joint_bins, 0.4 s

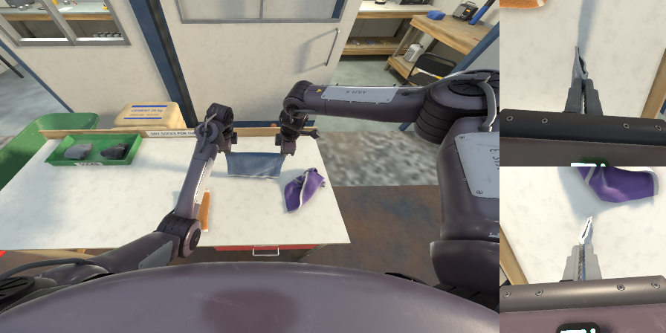R joints 100 24 -118 81 -64 6 60, 581 -141 1054, 13 0 -99, -99 4 -13, 5. L joints 29 -7 -12 83 -9 -105 -70, 592 90 1054, 14 0 -99, 99 -4 14, 4. Torso joints 894. Base. Head 0 54. Camera 131 -1 1595, 58 0 -82, 0 -100 0

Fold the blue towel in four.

128 128 128 128 128 128 128 16 128 128 128 128 128 128 128 7 128 128 128 128 128 128
